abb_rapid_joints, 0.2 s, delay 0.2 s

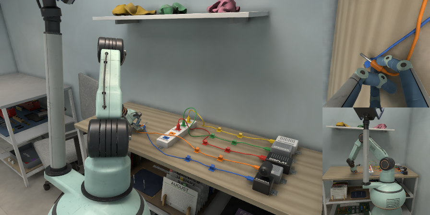R joints -48 41 106 94 -45 140, 449 317 21, 64 -22 -73, -69 24 -68, 20, tips 0 29 103, 12 2 144, -12 3 144. Torso joints 228. Base. Camera -431 -518 622, 73 57 -37, 60 -80 -3
MoveAbsJ [-48.4,41.0,105.6,94.2,-45.4,140.3], vmax, fine, tool0;
g_MoveTo 19.8;
Set_thumb [0.0,28.6,102.8];
Set_index [12.3,2.1,144.0];
Set_middle [-12.4,2.5,144.3];
Set_torso [228.3];
Set_base [0.0,0.0,0.0];

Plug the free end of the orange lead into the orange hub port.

g_MoveTo 19.9;
Set_thumb [0.0,28.7,102.7];
Set_index [-9.7,-4.4,129.9];
Set_middle [14.6,1.0,127.1];
Set_base [0.0,-0.1,0.0];
